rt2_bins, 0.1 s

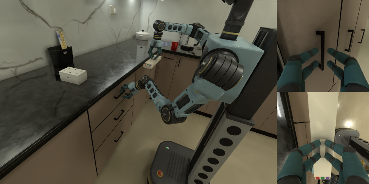R 437 -291 971, 0 0 -100, -100 -2 0, 7, tips 19 -12 129, 19 12 130, -19 11 130, -19 -13 130. L 550 -30 746, 75 1 -66, -66 0 -75, 20, tips 19 18 131, 19 -18 131, -19 -18 131, -19 18 131. Base. Camera 162 693 1283, 30 -79 -53, -91 -41 9

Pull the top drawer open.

0 128 128 128 128 128 128 255 128 128 128 128 128 128 128 128 128 128 128 128 130 128 125 128 128 128 208 128 128 128 128 128 128 128 128 128 128 128 128 128 128 128
